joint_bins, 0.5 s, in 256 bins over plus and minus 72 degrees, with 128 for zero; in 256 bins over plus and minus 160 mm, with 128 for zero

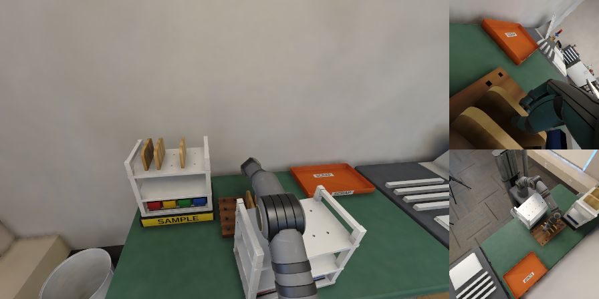R joints -1 47 -6 68 -36 69 102, 582 -124 835, 0 0 -100, -1 -100 0, 8, tips 13 27 104, 18 48 105, 4 47 105. Torso joints 443. Base. Camera 29 148 1438, 85 -10 -52, -12 -99 0

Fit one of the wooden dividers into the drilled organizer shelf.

129 115 128 119 130 144 112 0 128 125 129 128 129 128 128 129 128 128 128 128 128
